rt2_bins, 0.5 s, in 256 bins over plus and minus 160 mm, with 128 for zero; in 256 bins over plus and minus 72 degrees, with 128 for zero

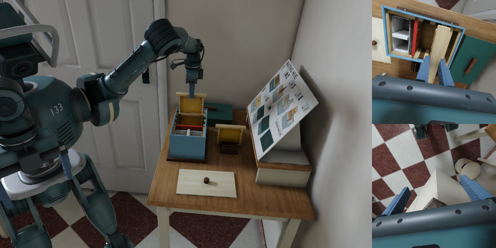R 347 -63 344, 0 0 -100, 0 100 0, 110. L 90 615 245, 0 0 -100, -68 73 0, 19. Base. Camera 844 -97 762, -62 56 -54, 66 75 1

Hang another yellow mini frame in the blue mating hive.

0 128 128 128 128 128 128 0 128 128 68 128 128 128 255 128 128 128
